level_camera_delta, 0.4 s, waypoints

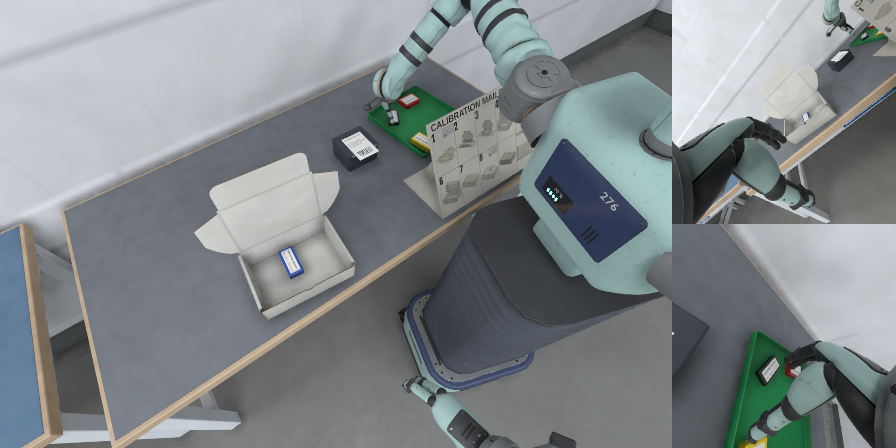R 150 725 917, 28 96 1, -9 1 100, 81, tips 13 -10 103, 18 89 104, 3 89 105. L 122 579 30, -18 97 19, 66 26 -70, 68, tips 13 1 104, 17 -79 105, 3 -79 105. Base. Camera 842, -4 84 54, 100 5 0

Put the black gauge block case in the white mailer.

R531519598502510499500t500500500i500500501m500501500 L500500500500500500501t500500500i500499500m500499500 B500500500
